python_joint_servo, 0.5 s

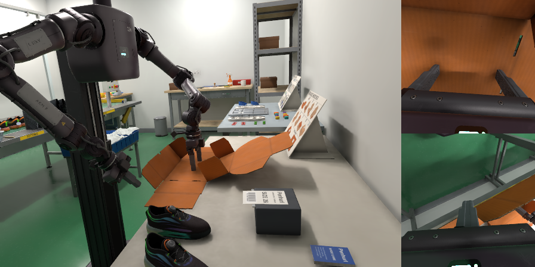R joints -35 69 -45 113 14 -8 78, 214 -218 831, 47 41 -78, -1 89 46, 0. L joints 43 21 -83 81 -66 -42 138, 375 48 815, 4 0 -100, -2 100 0, 110. Torso joints 883. Base. Camera 674 -1042 1224, -23 94 -23, 97 23 -7
right.servo_j([-0.615, 1.199, -0.792, 1.972, 0.248, -0.134, 1.353])
right.gripper.move(0.000)
left.servo_j([0.750, 0.372, -1.449, 1.409, -1.151, -0.730, 2.412])
left.gripper.move(0.110)
torso.move(0.883)
base.move(0.000, 0.000, 0.000)

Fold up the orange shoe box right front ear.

right.servo_j([-0.390, 1.160, -0.763, 2.012, -0.069, -0.280, 1.491])
left.servo_j([0.741, 0.361, -1.469, 1.376, -1.096, -0.731, 2.376])
